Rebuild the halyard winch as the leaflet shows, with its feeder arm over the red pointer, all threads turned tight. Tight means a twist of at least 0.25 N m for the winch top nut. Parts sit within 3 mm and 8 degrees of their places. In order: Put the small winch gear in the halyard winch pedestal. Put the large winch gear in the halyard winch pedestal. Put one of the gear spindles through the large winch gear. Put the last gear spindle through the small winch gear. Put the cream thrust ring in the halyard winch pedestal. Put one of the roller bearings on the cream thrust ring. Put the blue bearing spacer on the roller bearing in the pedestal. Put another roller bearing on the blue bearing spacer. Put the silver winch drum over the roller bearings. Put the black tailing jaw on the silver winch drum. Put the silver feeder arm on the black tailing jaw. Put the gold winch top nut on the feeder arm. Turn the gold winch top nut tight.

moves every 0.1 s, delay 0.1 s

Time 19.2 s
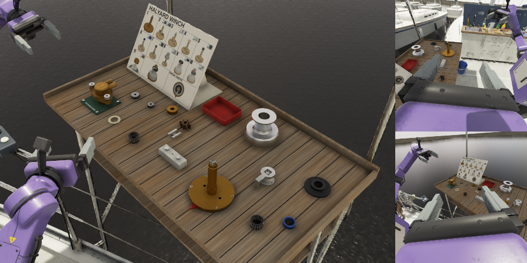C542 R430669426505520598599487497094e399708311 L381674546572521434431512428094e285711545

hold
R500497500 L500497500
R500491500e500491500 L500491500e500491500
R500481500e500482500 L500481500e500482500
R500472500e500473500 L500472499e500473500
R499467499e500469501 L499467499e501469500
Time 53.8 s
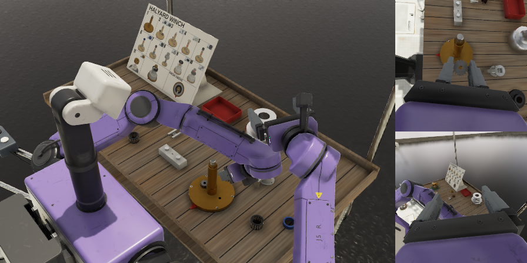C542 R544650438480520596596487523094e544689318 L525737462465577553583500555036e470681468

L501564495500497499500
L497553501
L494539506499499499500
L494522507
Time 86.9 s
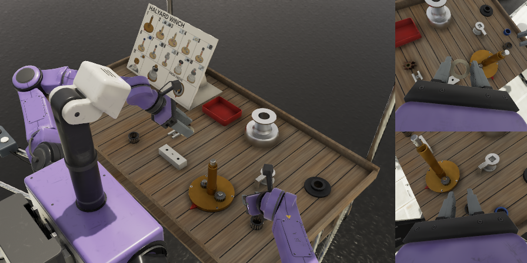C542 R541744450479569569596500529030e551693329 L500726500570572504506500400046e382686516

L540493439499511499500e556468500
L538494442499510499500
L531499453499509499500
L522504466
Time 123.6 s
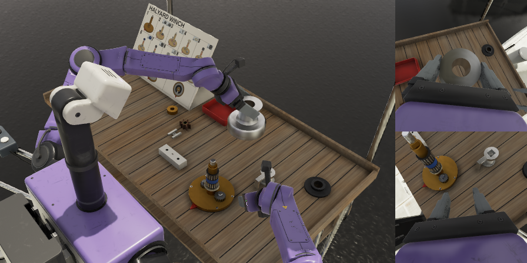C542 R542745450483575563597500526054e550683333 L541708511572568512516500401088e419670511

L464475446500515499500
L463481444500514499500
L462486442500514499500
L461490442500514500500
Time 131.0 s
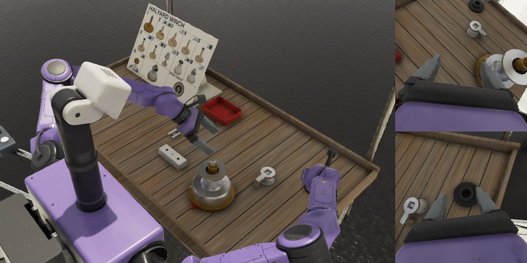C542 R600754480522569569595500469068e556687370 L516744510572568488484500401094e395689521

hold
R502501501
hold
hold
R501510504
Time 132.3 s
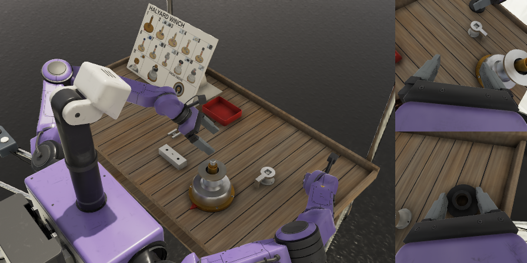C542 R602765485524568569595500468067e557695377 L516744510572568488484500401094e395689521

R500500500500500500460
R500500500500500500490
R500500499500500500490 L500500500
R500500499500500500490
hold
R500500500
hold
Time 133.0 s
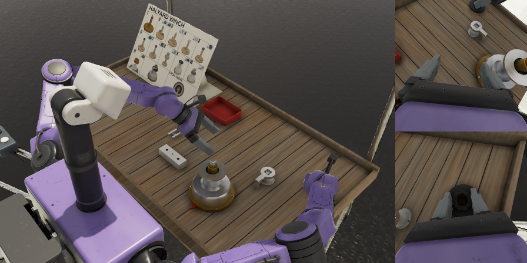C542 R602765485524568569595500468045e557694377 L516744510572568488484500401094e395689521

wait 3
R498488500
R494476499500499500500
R480462497500495500500
R465456495500491500500e495471479
R453453493500488500500
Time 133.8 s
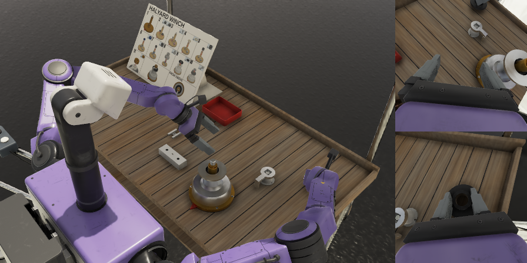C542 R599757484522568570595500470045e556688372 L517744510572568488484500401094e395689521

R447453492500486500500
R445454492499485501500
R444454492500485501500
R442455493500485501500
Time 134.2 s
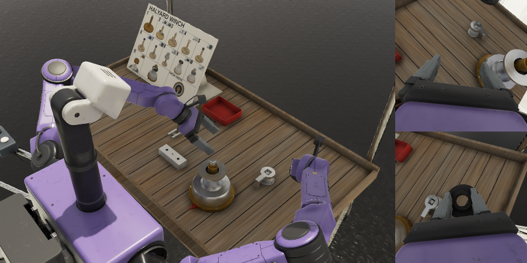C542 R582741482511568572599500485045e554680363 L516744510572568488484500401094e395689521

R440458493500485500500
R436463495500485500500
R433469496500484500500
R431477498500484500500e493488494
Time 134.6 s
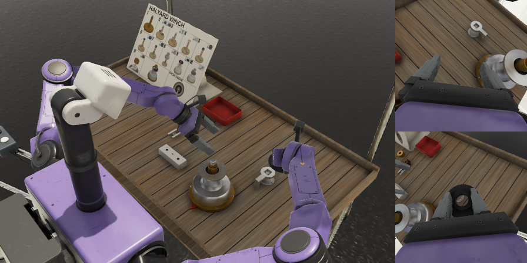C542 R562727479499568573600500502045e551675357 L516744510572568488484500401094e395689521

R429482500500484500500
R427488501500485500500
R427491501500485501500
R428495498500486501500
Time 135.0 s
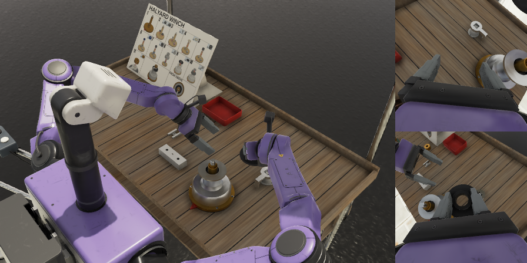C542 R538722479486568572598499519045e549671357 L516744510572568488484500401094e395689521

R433497495500486501500
R446503494500489500500
R462508494500492500500
R480509496
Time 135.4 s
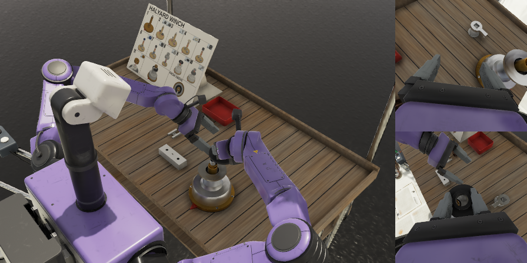C542 R517721477476568569594500534045e548669359 L516744510572568488484500401094e395689521

hold
R498502499
hold
hold
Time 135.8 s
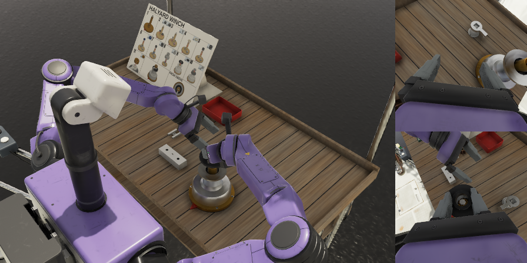C542 R513723477474568568593500536045e548669359 L516744510572568488484500401094e395689521

hold
R499503499
R499507499e499498501
R499512499e499499503
R500514500e500500504
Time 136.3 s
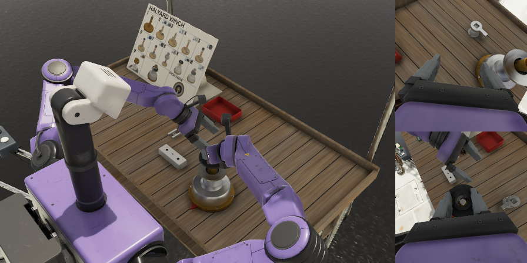C542 R513725476474568568593500536045e548669360 L516744510572568488484500401094e395689521

R500515500e501502504
R500516500e501502504
R500516500e501502504
R499515500e501501505
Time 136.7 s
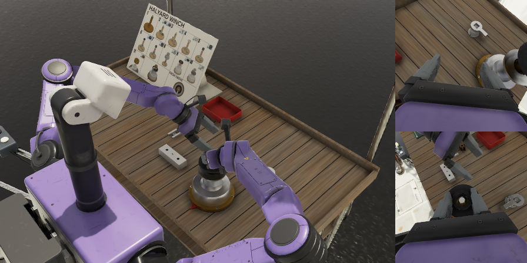C542 R513730477474568568593500536045e548669361 L516744510572568488484500401094e395689521

R500513499e501501504
R500511500e501500503
R500509500e500501503
R500508500e500501503
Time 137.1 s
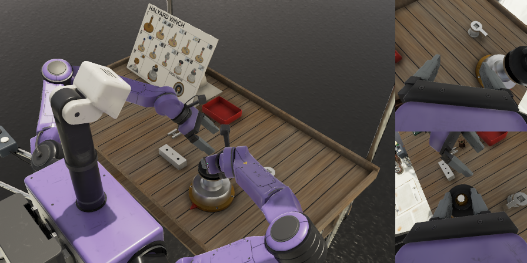C542 R513735477474568568593500536045e548670362 L516744510572568488484500401094e395689521

Re500501502
hold
hold
hold
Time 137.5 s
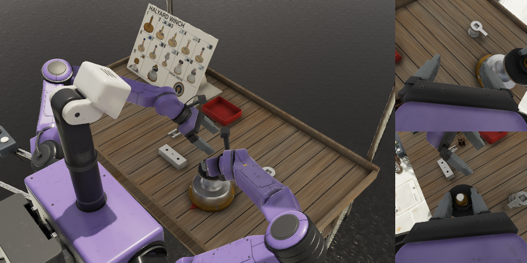C542 R513736476474568568593500536045e548670363 L516744510572568488484500401094e395689521

R500500500500500500516
hold
hold
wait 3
R503491491
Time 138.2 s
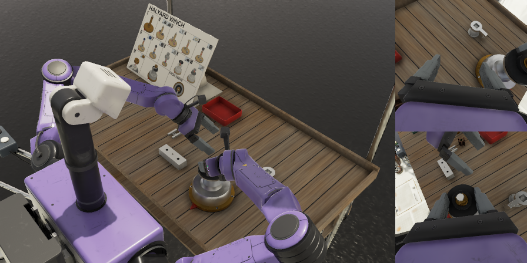C542 R513736477474568568593500536061e548670363 L516744510572568488484500401094e395689521

R507482483500500500509
R516474477500501500500
R525474480499504500500
R541481496497508500500
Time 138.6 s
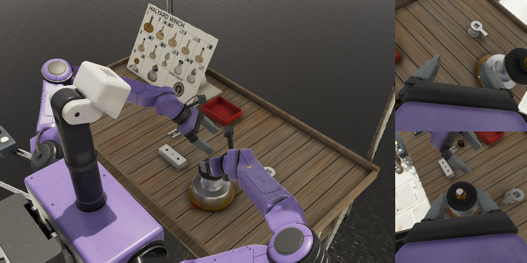C542 R518729470475568568594500534070e549672353 L516744510572568488484500401094e395689521

R554491515496513500500e498496507
R563503528494516500500
R565513532494518499500
R563525530494519499500
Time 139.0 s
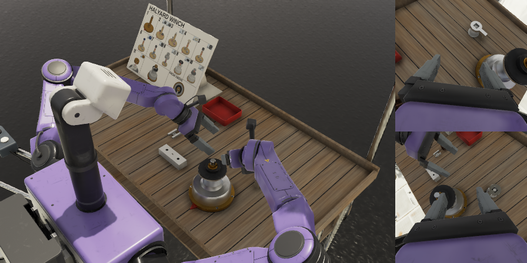C542 R537728477486572567598502519070e549671358 L516744510572568488484500401094e395689521

R558535527495519498500
R553544524495518499500
R547547522496516499500
R534544519497513499500e498508536
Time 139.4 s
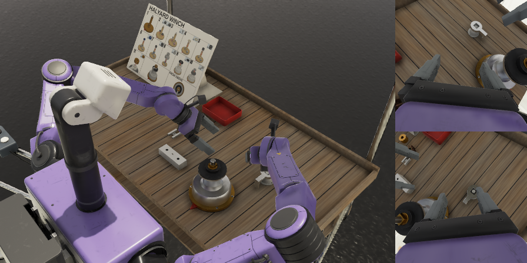C542 R555741486500577564600501498070e549673371 L516744510572568488484500401094e395689521

R521537514e497506530
R510523509499504499500e497503519
R504511504500502499500e499502509
hold
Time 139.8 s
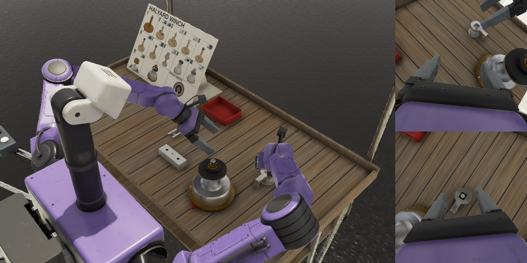C542 R561750490505578563600501491070e549675379 L516744510572568488484500401094e395689521

hold
hold
hold
R500510504
R500518508
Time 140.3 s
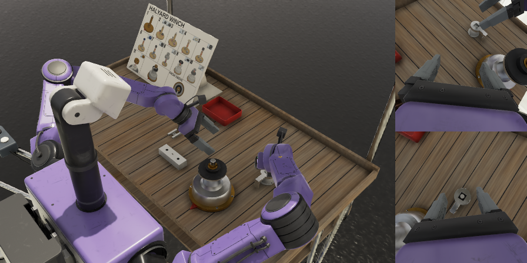C542 R561751490506578563600500491070e549675379 L516744510572568488484500401094e395689521

R501525510
R501523509
R501516505
R500508502
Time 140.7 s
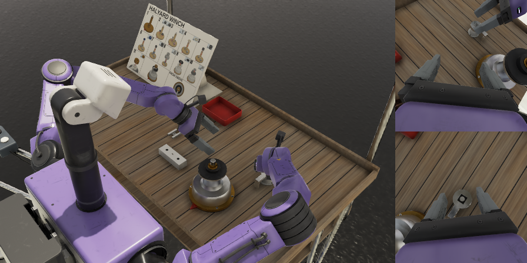C542 R561759493506578563600500491070e549679384 L517744510572568488484500401094e395689521

hold
R500500500500500500460
R500500500500500500460
R500500500500500500460
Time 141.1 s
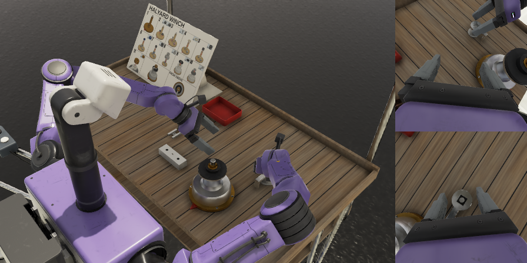C542 R561759493506578563600500491050e549679384 L516744510572568488484500401094e395689521

R500500500500500500490
R500500500500500500490
R500500500500500500490
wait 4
R500489500
R499477499
R494462498
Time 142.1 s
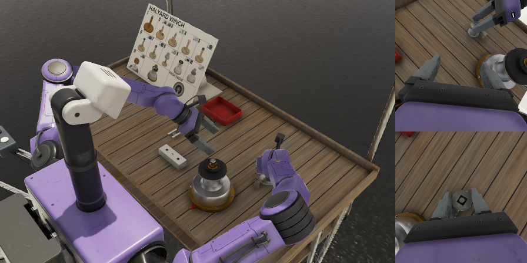C542 R561758493506578563600500491047e549678383 L517744510572568488484500401094e395689521

R486452494e490475485
R475449490e485468483
R467449487
R462451485
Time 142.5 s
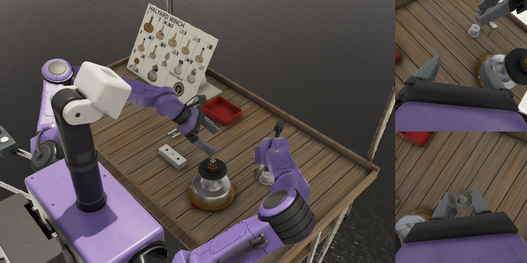C542 R556743491506577563600500491047e545669377 L517744510572568488484500401094e395689521

R459451484
R457454482
R454458480
R450470477e474472478
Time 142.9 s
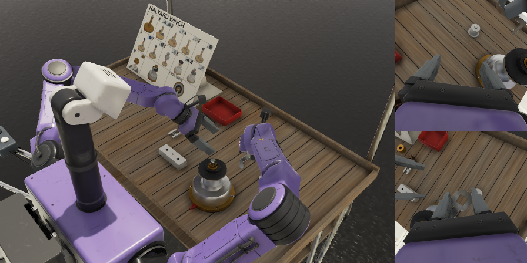C542 R542727486506577563600500491047e538659369 L517744510572568488484500401094e395689521

R446484475499501500500e472473480
R444497478e470475488
R445505483e471479496
R456511492e475484505
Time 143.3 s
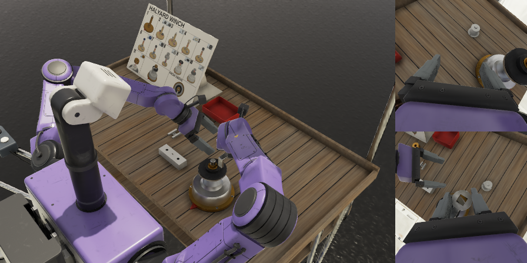C542 R525721478507578563599500490047e528650364 L516744510572568488484500401094e395689521

R470514499
R484511502
hold
hold
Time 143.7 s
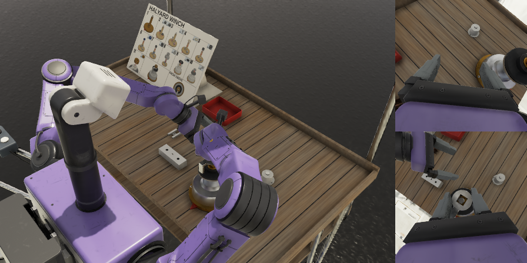C542 R515725477507578562599500490047e523647367 L516744510572568488484500401094e395689521

hold
hold
R500500500
R500502500
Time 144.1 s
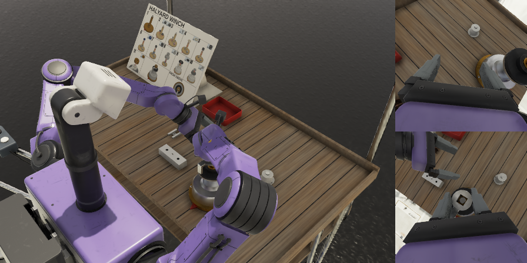C542 R514725477507578562599500490047e523647367 L516744510572568488484500401094e395689521

R500506500500499500500
R500510500
R500512500
R500512500
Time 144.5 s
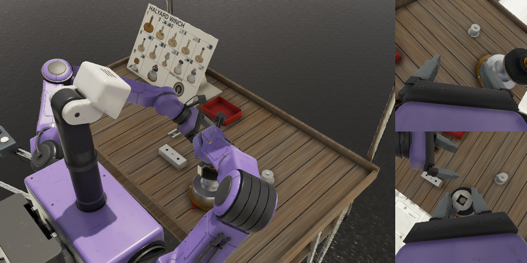C542 R515728477506578562600500491047e523647369 L516744510572568488484500401094e395689521

R500511499
R499510499
R499508499
R500507500
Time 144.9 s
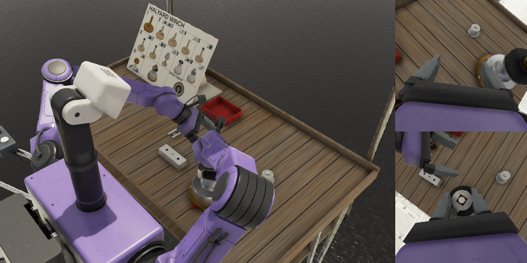C542 R514732477506578563600500491047e522647370 L516744510572568488484500401094e395689521

R500507500
R500506500
hold
hold
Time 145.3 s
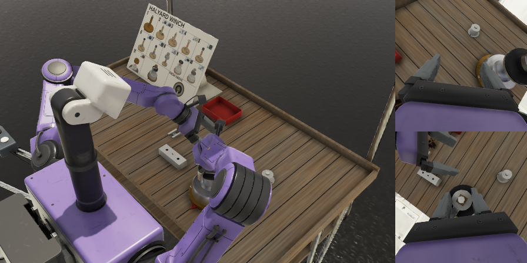C542 R514734477506578563600500491047e521647372 L516744510572568488484500401094e395689521

hold
R500500500500499500516
hold
hold
R500500500
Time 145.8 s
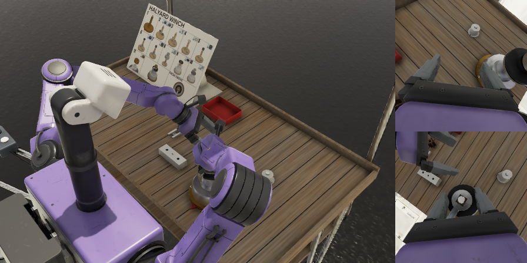C542 R514734477506578563600500491063e522647372 L516744510572568488484500401094e395689521

hold
hold
R499492493 L495501511500499503472
R500484485 L488503523501498507500
R505478474 L479506539501497513500
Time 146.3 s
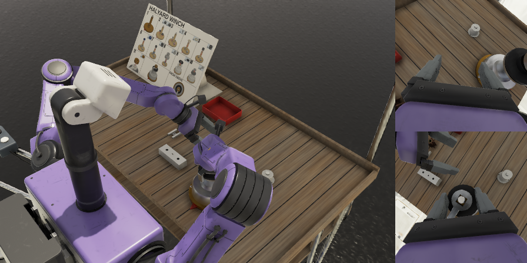C542 R514732475506578563600500491063e523647369 L515745513570570489485500401066e394689521

R512480465e521511452 L473508550501497517500
R525496463e533523452 L469509558501496520500
R536514465e541534457 L468509561502496521500
R545529469e538536465 L467509563502496522500
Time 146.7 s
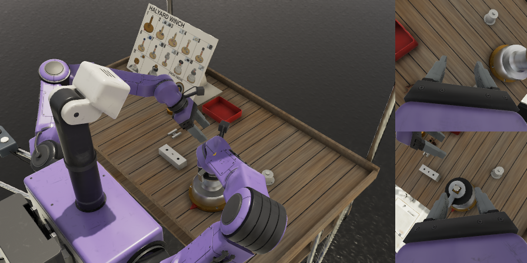C542 R521728464506578563600500492063e532653353 L505747530555583493489498401066e393688520

R547534471 L466509564502496522500
R545534472500501500500 L465508564502496522500
R541532473 L464508563502495521500
R534526477 L464508563503495522500
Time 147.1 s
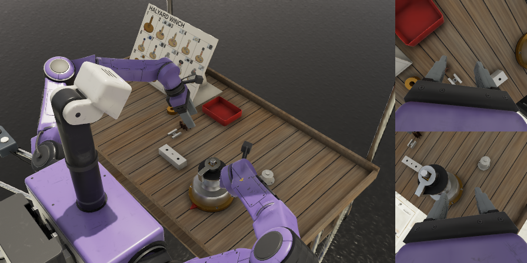C542 R536740454505577563600500491063e541664343 L493750552533594496494497400066e399686520

R526520482 L465508563503495522500
R516512489 L466507563503496522500
L468508559502496520500
L475512545502497515500
